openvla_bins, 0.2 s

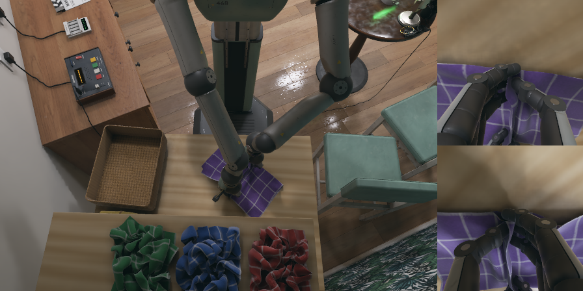R 47 187 1271, 0 37 93, -78 -58 23, 2, tips 0 -9 143, 23 -2 144, 0 11 146, -23 4 146. L 141 73 1311, 2 37 93, 78 58 -24, 0, tips 0 10 144, 23 5 144, 0 -8 147, -23 -1 146. Base. Camera 2008, -3 -38 -93

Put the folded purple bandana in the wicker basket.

128 126 122 128 128 129 0 128 128 128 128 128 128 128 128 128 128 128 128 128 125 122 128 128 130 0 128 128 128 128 128 128 128 128 128 128 128 128 128 128 128
